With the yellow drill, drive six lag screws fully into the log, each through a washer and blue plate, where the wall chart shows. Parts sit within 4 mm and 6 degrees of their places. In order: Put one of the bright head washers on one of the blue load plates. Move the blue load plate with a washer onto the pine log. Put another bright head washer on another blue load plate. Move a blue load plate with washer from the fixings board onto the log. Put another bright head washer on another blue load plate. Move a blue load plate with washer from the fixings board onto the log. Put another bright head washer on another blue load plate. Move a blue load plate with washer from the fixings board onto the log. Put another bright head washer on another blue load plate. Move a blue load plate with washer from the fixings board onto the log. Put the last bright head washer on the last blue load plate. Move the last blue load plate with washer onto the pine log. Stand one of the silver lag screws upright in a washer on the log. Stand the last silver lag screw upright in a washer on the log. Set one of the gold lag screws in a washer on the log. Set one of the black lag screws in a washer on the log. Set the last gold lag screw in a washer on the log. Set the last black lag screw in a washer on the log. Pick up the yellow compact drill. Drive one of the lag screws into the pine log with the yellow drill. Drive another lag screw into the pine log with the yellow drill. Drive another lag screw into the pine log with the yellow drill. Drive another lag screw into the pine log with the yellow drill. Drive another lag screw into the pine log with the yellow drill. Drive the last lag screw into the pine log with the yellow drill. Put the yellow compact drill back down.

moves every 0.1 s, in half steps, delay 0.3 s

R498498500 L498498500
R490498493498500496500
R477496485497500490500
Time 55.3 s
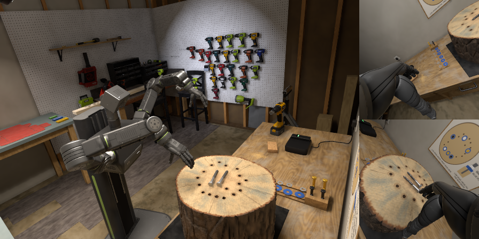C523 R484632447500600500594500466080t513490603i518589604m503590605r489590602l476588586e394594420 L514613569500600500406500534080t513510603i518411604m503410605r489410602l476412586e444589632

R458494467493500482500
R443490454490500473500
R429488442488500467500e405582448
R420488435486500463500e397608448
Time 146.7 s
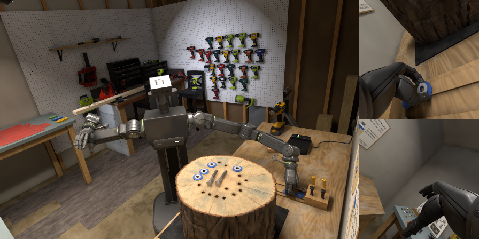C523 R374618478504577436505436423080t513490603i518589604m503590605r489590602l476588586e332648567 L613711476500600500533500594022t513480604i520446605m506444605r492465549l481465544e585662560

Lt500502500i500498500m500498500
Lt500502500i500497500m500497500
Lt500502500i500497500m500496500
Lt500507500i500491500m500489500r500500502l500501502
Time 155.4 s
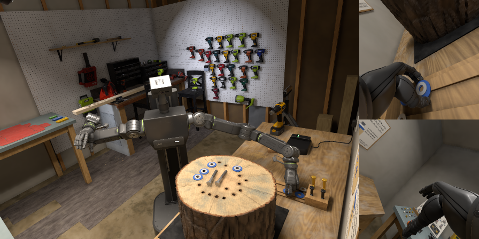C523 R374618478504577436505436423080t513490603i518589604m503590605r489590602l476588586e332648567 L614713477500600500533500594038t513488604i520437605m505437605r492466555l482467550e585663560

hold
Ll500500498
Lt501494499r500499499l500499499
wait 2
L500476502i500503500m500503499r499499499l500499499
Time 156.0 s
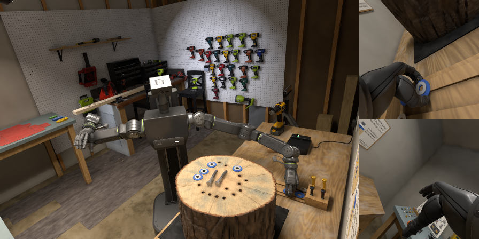C523 R374618478504577436505436423080t513490603i518589604m503590605r489590602l476588586e332648567 L614713477500600500533500594037t513487605i520437605m505437606r492466552l483467547e585663560

L498452500
L492418496
L482394493i500504499r500500499
L469378486
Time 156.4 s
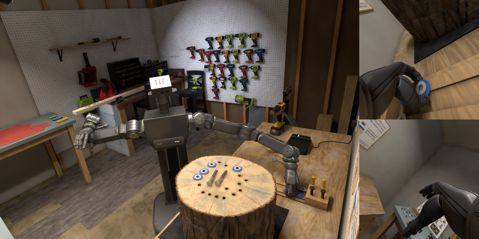C523 R374618478504577436505436423080t513490603i518589604m503590605r489590602l476588586e332648567 L614711477500600500534500594037t513487604i520436606m505437605r492465551l482466546e585662561

L457370479500502500500e510450495
L452368473t500492499m500504499l500500499e507450482
L448368473r500499499e503452480
L448368473t500494499i500502500m500503499e500456468
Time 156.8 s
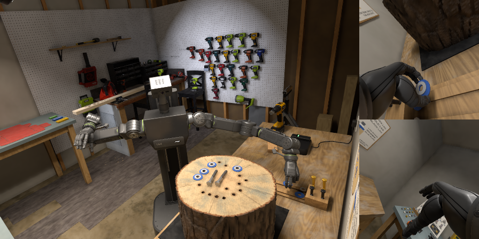C523 R374618478504577436505436423080t513490603i518589604m503590605r489590602l476588586e332648567 L611694475500600500533500594037t513487604i520437605m505438605r492465550l482466545e587655561

L446368473e496456464
Re500498500 L442370468r500500501e494440460
Re500498500 L436372466498502502500r500501501l500500501e492424461
Re500498502 L428380462e488416461
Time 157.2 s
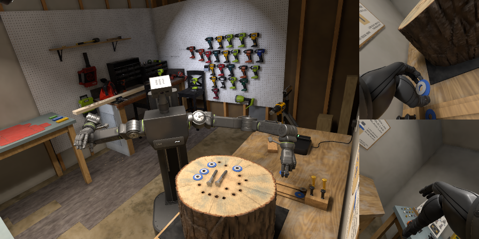C523 R374618478504577436505436423080t513490603i518589604m503590605r489590602l476588586e332648567 L602672470500600500534500594037t513487604i520437605m506438605r492464549l482466545e588647557

L420390457498502500500e483422455
L407406448e475434446
L395424442500502500500i499503500e469442444
L386444437e465448442
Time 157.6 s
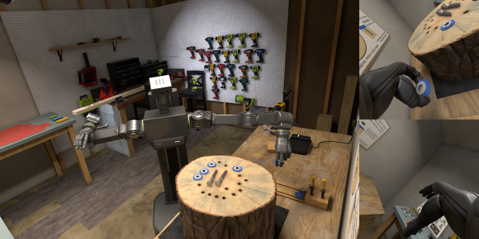C523 R374619478504577436505436423080t513490603i518589604m503590605r489590602l476588586e332648567 L591652463500600500535500594037t513487604i521437605m506437605r492465550l482466545e586635550

L380462433498504500500e461446442
L376478432t500493499r500500499l501500499e457448443
L376488430498504500500t500492499i500504499m500504499e452456439
L376494430r500499499
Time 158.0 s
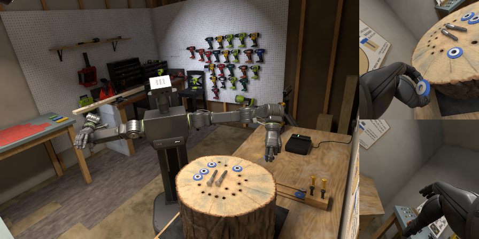C523 R374618478504577436505436423080t513490603i518589604m503590605r489590602l476588586e332648567 L577641455500600501536500593037t513487604i520437606m506438605r492465550l482466545e582628542

L376498430r500499499l500500499
L374502430498502500500
L374502430498504500500
L374506430e414488425
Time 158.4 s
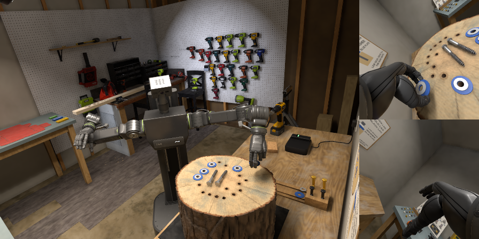C523 R374618478504577436505436423080t513490603i518589604m503590605r489590602l476588586e332648567 L554639441500600500538500593036t513487604i521437605m506438605r492465549l482466545e572619529

L376510430e406490428
L384520435498502502500e406496432
L395528442498502502500
L419534455
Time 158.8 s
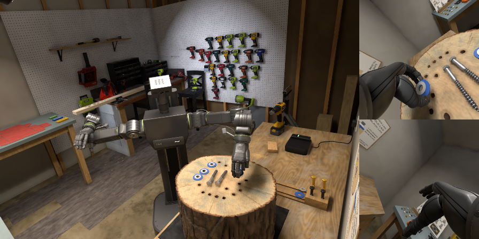C523 R374619478504577436505436423080t513490603i518589604m503590605r489590602l476588586e332648567 L534639428501600500539499592036t513487604i521438605m506438605r492464549l482466544e559617516

L442534468498502500500
L469526484
L486514493t501494500i499503500
Lt501495500i499502500l500500501
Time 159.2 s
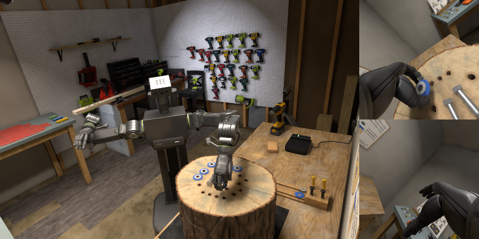C523 R373619478504577436505436423080t513490603i518589604m503590605r489590602l476588586e332648567 L517644418500600500540500591036t513487604i521438605m506438605r492464549l482466544e547618508

Lr500500501
Lm500503499
Lr500501501
hold
